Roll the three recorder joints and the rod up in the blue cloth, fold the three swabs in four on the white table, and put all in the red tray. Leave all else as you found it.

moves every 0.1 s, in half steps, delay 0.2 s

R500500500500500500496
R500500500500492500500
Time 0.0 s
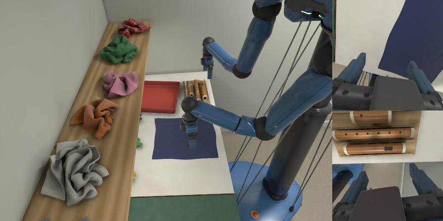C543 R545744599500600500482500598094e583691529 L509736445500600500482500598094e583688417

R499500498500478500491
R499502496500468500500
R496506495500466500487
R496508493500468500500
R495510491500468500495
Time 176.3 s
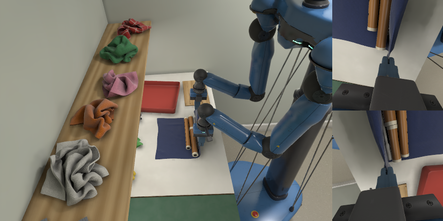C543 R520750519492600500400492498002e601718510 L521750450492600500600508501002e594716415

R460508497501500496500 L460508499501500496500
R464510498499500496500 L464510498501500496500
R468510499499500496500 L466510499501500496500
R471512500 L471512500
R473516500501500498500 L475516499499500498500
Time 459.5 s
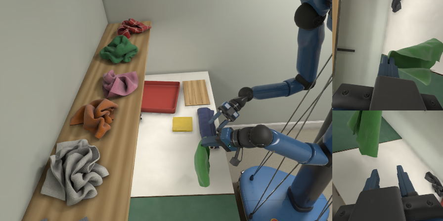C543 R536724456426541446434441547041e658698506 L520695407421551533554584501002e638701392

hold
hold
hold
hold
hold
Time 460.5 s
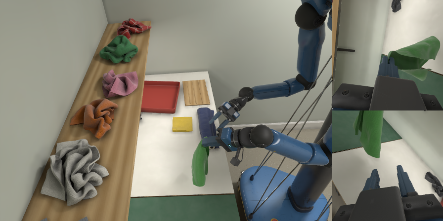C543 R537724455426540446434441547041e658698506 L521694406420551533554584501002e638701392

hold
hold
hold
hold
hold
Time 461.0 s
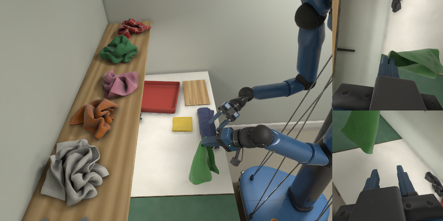C543 R537724455426540446434441547041e658698506 L521694407421551533554584501002e638701392

hold
hold
hold
hold
hold
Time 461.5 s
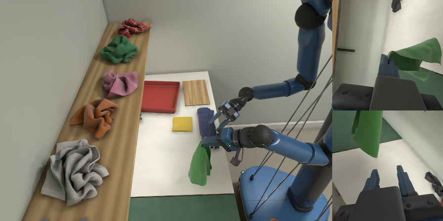C543 R537724455426540446434441547041e659698506 L521694407421551533554584501002e638701392

hold
hold
hold
hold
hold
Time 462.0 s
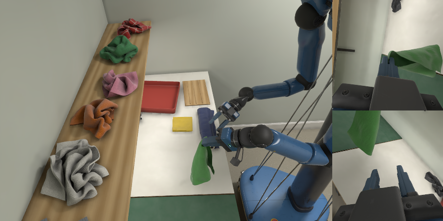C543 R537724455426540446434441547041e659698506 L521694407420551533554584501002e638701392

hold
hold
hold
hold
hold
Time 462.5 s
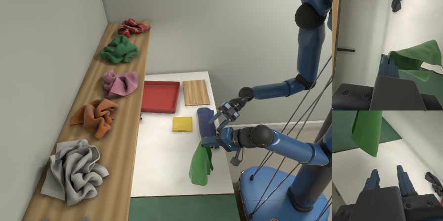C543 R537724455426540446434441547041e659698506 L521694407420551533554584501002e638701392

hold
hold
hold
hold
hold
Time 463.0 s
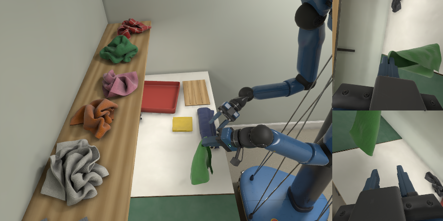C543 R537724455426540446434441547041e659698506 L521694407420551533554584501002e638701392

hold
hold
hold
hold
hold
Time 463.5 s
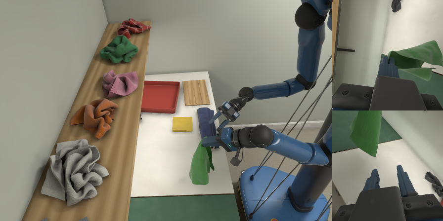C543 R537724455426540446434441547041e659698506 L521694407420551533554584501002e638701392

hold
hold
hold
hold
hold
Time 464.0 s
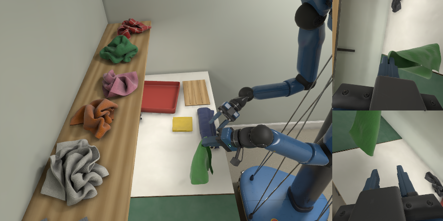C543 R537724455426540446434441547041e659698506 L521694407420551533554584501002e638701392

hold
hold
hold
hold
hold
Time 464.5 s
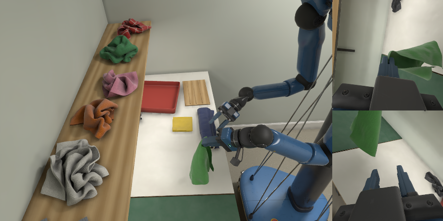C543 R537724455426540446434441547041e659698506 L521694407420551533554584501002e638701392

hold
hold
hold
hold
hold
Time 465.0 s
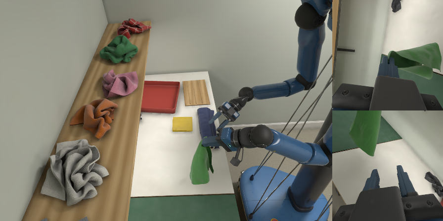C543 R537724455426540446434441547041e659698506 L521694407420551533554584501002e638701392

hold
hold
hold
hold
hold
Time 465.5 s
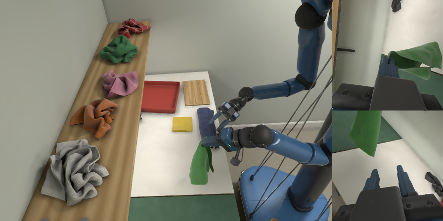C543 R537724455426540446434441547041e659698506 L521694407420551533554584501002e638701392

hold
hold
hold
hold
hold
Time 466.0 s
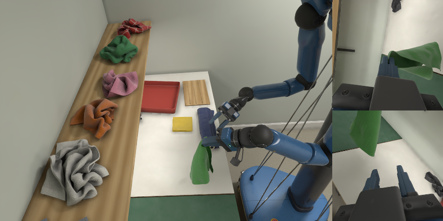C543 R537724455426540446434441547041e659698506 L521694407420551533554584501002e638701392

hold
hold
hold
hold
hold
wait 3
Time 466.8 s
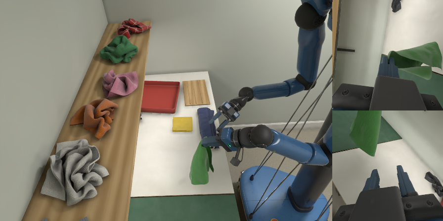C543 R537724455426540446434441547041e659698506 L521694407420551533554584501002e638701392

hold
hold
hold
hold
R501500498496508499500 L500500500500496500500
R501502496489514499500 L498498501500490500500
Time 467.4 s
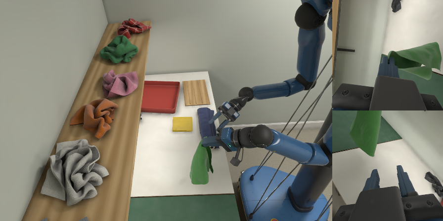C543 R537724455426540446434441547041e659698506 L521694407420551533554584501002e638701392

R502506491487518498500 L497498503500488500500
R502508487489518497500 L495500506500488500500
R505510482489518497500 L493502504500484500500
R505512480489518497500 L492500502500478500500
R504510478487516500500 L493500504500476500500
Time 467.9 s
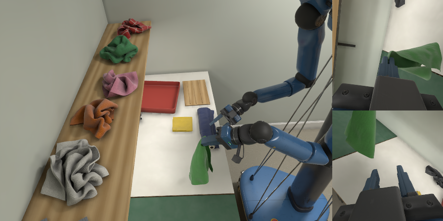C543 R538726452419537455442448563041e659697510 L519694407417551523554584507002e639701392

R504510478487516500500 L492500507500476500500
R505514476489516497500 L490500507500476500500
R505514474489516497500 L487498506500476500500
R505514474489516497500 L485498506500476500500
R503514474487518498500 L484500509500476500500
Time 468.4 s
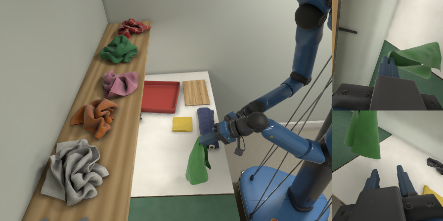C543 R539729446414534463450456575041e655698513 L517695409414551506551584518002e638701392

R503514474487518500500 L484500511500474500500
R503514476487518500500 L484498509500474500500
R502514479487518498500 L484500509500474500500
R501512481487518498497 L484500509500474500500
R499512482489514497500 L484500509500476500500
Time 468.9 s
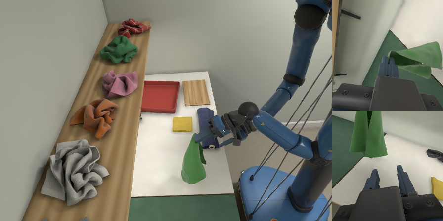C543 R540733439409531474464466587041e647699513 L513694411415551485545584530002e630701395

R497512484489510499500 L484500509500476500500
R494512485491508498500 L486500508500474500500
R489512484491508498500 L486498508500474500500
R487514483489508499500 L486498508500476500500
R485514484490508501500 L488500508500476500500
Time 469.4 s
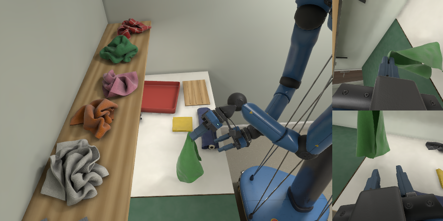C543 R538737434406530482474477594038e640701507 L508694414422551462535584541002e618698402

R483514484492508500497 L490500507500474500500
R481512485491510498500 L490498507500474500500
R481512485489510499500 L491498505500476500500
R481512487489508499496 L493500504500476500500
R482510489491508498500 L495500504500480500500
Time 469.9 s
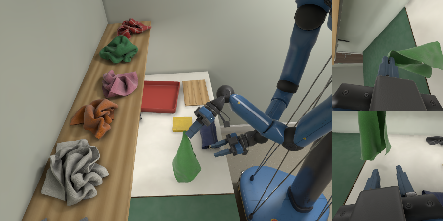C543 R534741430405529487482485597037e635701500 L505694415432550446525584548002e609695408

R482510489492508500500 L497500503499488498500
R485508490490508501500 L496500501501492498500
R487506491489508499500 L496500501502492499500
R490504495491508498497 L498498501501492502500
R493504498491508498500 L498498501500494500500
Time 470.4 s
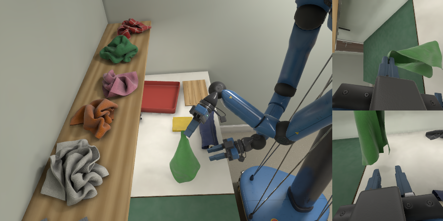C543 R529743427404528492490494599034e630701493 L503694416441551437519584551002e603692413

R498502499494506500500 L500500500500496500500
hold
hold
R500498500500500500500
hold
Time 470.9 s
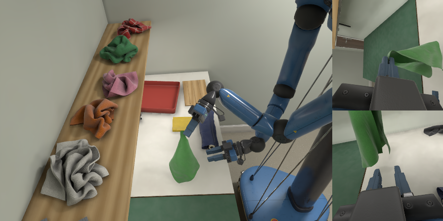C543 R528744426404528495495500600031e628700490 L503694416444551435516584552002e601690415

R500500500
hold
hold
hold
hold
hold
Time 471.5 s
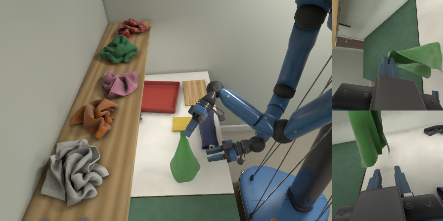C543 R528744426404528495495500600031e628700490 L503694416443551435516584552002e601690415

hold
hold
hold
hold
hold
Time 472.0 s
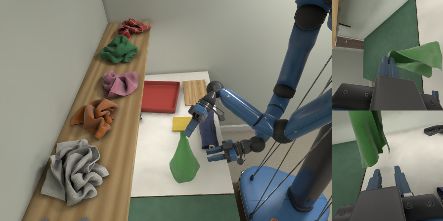C543 R528744426404528495495500600031e628700490 L503694416443551435516584552002e601690415

R490498503
R478498504500500500497
R466496506
R458494506
R456496505
R457498504
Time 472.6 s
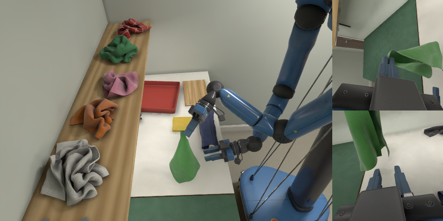C543 R522743427404528495495500600031e625700488 L503694416443551435516584552002e601690415

R461498501
R466500499
R468502499
R472502498
R479502498
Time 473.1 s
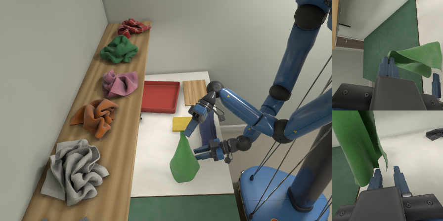C543 R512743428404528495495500600028e620699485 L503694416443551435516584552002e601690415

R485502500
hold
R498500501
R500500500500500500472
hold
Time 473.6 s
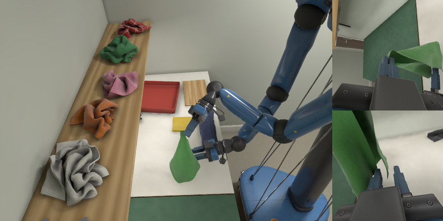C543 R506744428404528495495500600028e616697482 L503694416443551435516584552002e601690415

hold
hold
hold
hold
hold
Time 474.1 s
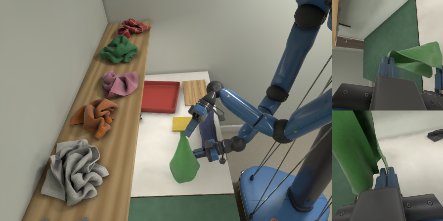C543 R506744428404528495495500600002e616697482 L503694416443551435516584552002e601690415

hold
hold
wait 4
R501498504508494498500 L500500500502512499500
R502496506516488497500 L501500498502524499500
R502494508518486497500 L506500492504528499500
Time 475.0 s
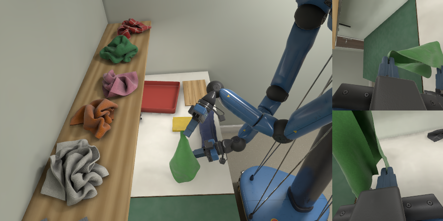C543 R506744428404528495495500600002e616697482 L503694416443551435516584552002e601690415

R503490512520488496500 L508500491504530499500
R505490515520488496500 L509502489504530499500
R503488518519486494500 L509504487504528499500
R504488522519486494500 L509504487504528499500
R506484521518486497500 L511504486502530501500
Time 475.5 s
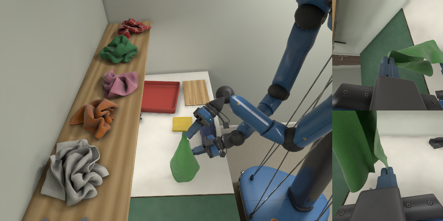C543 R507742431406533488482482597002e621699488 L505695414428554456532582548002e612697405

R507484523520486496500 L513504486502530501500
R507482523520486496500 L514504483504528499500
R506482521520486496500 L514504483504528499500
R508484519520488496500 L514506485504528499500
R508484519520488496500 L514506485504530499500
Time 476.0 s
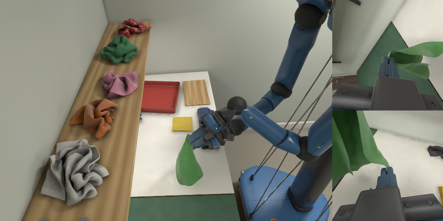C543 R509738437410540483469468589002e625700493 L507696410420555476543580541002e621699398

R507482517520486496500 L513506486504528499500
R508482514524484497500 L513506488504524499500
R510480512529482498500 L516506489503522497500
R512478513530482497500 L515506487503522495500
R514478513530482497500 L515510487503522495500
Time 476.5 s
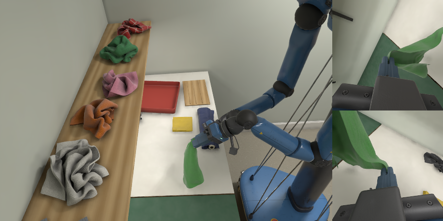C543 R511733441414547480456453577002e629701496 L511698406418557500554578531002e630701393

R514476513529480498500 L517512487503522497500
R516474512529480498500 L519510488503520497500
R519474513530482497500 L519510488503520495500
R520474513530482497500 L519510488503522495500
R520474511530482495500 L519512488503522497500
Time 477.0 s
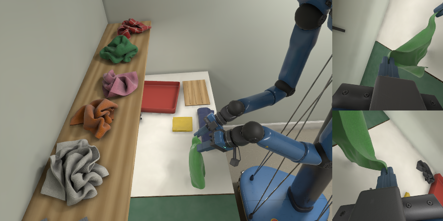C543 R515727445419555479443436551002e631701498 L516701403422559519562576521002e633701392

R521474508530482495500 L522512489503520497500
R523474508529482498500 L522512489503520495500
R523476508529480498500 L522512491503522495500
R523478506530480497500 L523510493503522495500
R524480503528484496500 L525510493503520495500
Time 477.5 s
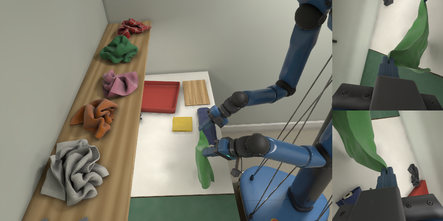C543 R521720447425563482434427521002e632701498 L521704400430561536568573509002e634701392

R530482502517490493500 L529510493501512496500
R534480501506498492500 L534512494500502494500
R540480503503502491500 L541510496500500492500
R542482502501502489500 L543508496500500492500
R542484502501502489500 L543510496500500492500
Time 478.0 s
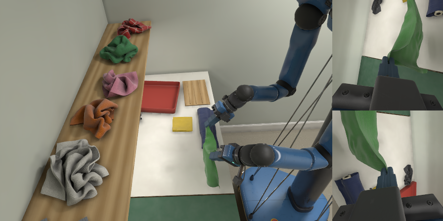C543 R530713448431571486429430499002e633701498 L530707398439564546573569501002e637701392

R538486501501502489500 L539510497500500492500
R527490500503502489500 L529506498500500492500
R516494499503500491500 L518504499502500491500
R508496500 L508502500500500494500
R502498499499500498500
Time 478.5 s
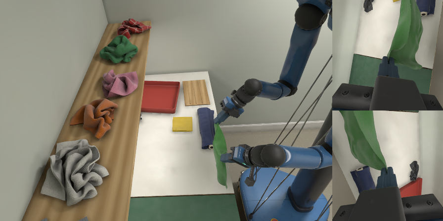C543 R539710449437577488423437499002e633701498 L540709397443568546577563501002e642701394

hold
hold
hold
L500500500
hold
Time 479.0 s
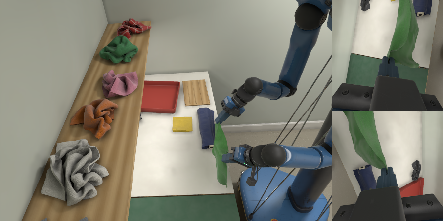C543 R540709449439578489421438499002e632701498 L541709397445570546579561501002e642701394

hold
hold
hold
hold
hold
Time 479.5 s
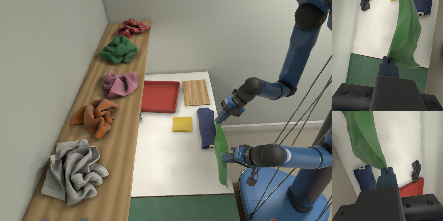C543 R540709449439578489421438499002e632701498 L541710397445570546579561501002e642701394

hold
hold
hold
hold
hold
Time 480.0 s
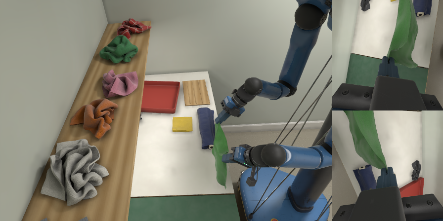C543 R540709449439578489421438499002e632701498 L541710397445570546579561501002e642701394

hold
hold
hold
R509500502501500496500 L506500500499498498500
R516502504500500494500 L515500500496498495500
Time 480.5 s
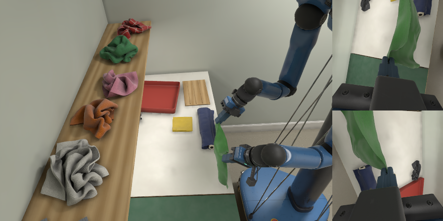C543 R540709449439578489421438499002e632701498 L541710397445570546579561501002e642701394

R524502503500500494500 L527500498496498493500
R535502504500500494500 L534502496496496493500
R542500507500500494500 L541502496494496493500
R544502508500500492500 L545504497494498493500
R542504507500500492500 L541504498496498493500
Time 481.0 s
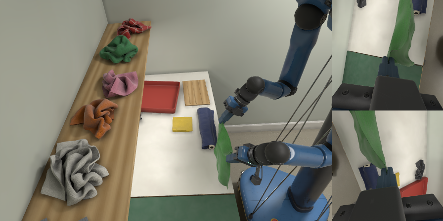C543 R545710449443581489418442499002e634701499 L546710396447573543582558501002e645701395

R537504506500500494500 L537504499496496493500
R532506503500500494500 L535504498496496493500
R532506503500500492500 L531506499496498493500
R532508503500500492500 L529508500496498493500
R530510502502500493500 L532510501496498493500
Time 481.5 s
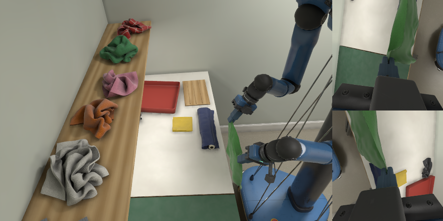C543 R556711451448585489415448499002e639701503 L557711396451579538585552501002e654699398

R528510502500500494500 L529510500494498493500
R526512503500500492500 L525512501494498493500
R520514503500500492500 L519514501496496493500
R513516500500500494500 L513516500496496493500
R508520500501500496500 L508520500496498495500
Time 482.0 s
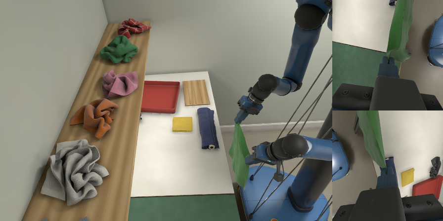C543 R564714452454588489411454499002e642701507 L565714396455583533588547501002e660698400

R506524500 L506524500
R504530501 L504532499499500498500
R502534499499500498500 L502536499
R502534499 L502534499
R502534501 L502532499
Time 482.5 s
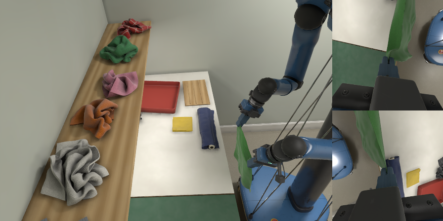C543 R567720452457590489410457499002e644700509 L567720396458586530590543501002e664697400

R502526499 L502524499501500498500
R502516499 L502516499
R500508500499500498500 L500508500
R500502500
hold
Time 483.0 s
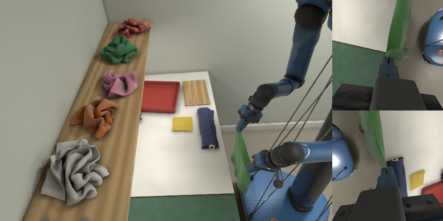C543 R567728452458590489410457499002e647700511 L568728396459586530591542501002e666696401

hold
hold
hold
hold
hold
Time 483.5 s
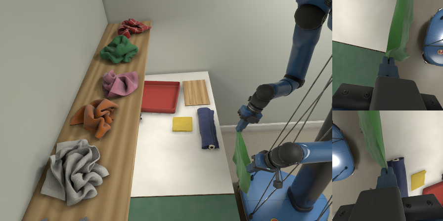C543 R567728452458590489409458499002e647700511 L568728396459586530591542501002e666696401

hold
R494502500 L496504499502502499500
R488508501 L489508499504502499500
R479514500 L479512500504502499500
R473518500499498498500 L471518500504502501500
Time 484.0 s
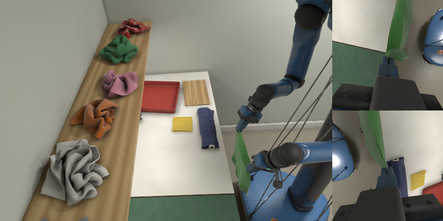C543 R567729452458590489409458499002e646700511 L567729396460586531591542501002e665696401

R465522500 L465524500506502500500
R458526500 L460526499506502498500
R456528498498500501500 L456526498504502499500
R456528498 L454528499504502499500
R456526500 L456528498506502498500
